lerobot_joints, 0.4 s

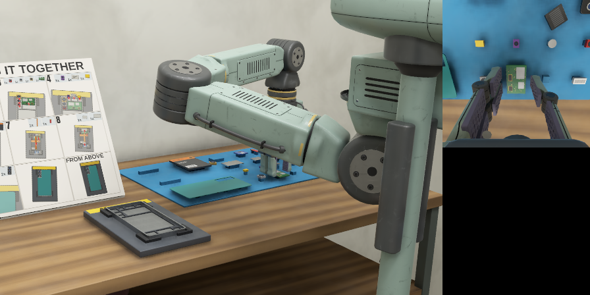R joints -23 101 83 108 77 94 104, 626 -249 34, 0 0 -100, -16 -99 0, 42. Torso joints 618. Base. Camera -332 943 477, 67 -70 -26, -72 -69 3
{"j1.pos": -23.0, "j2.pos": 100.9, "j3.pos": 82.5, "j4.pos": 107.6, "j5.pos": 77.3, "j6.pos": 93.9, "j7.pos": 103.7, "grip.pos": 35, "t1.pos": 617.7, "forward.pos": 0.0, "left.pos": 0.0, "turn_left.pos": 0.0}

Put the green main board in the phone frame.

{"j1.pos": -23.1, "j2.pos": 100.6, "j3.pos": 83.0, "j4.pos": 107.8, "j5.pos": 77.8, "j6.pos": 93.4, "j7.pos": 103.5, "grip.pos": 35, "t1.pos": 617.7, "forward.pos": 0.0, "left.pos": 0.0, "turn_left.pos": 0.0}
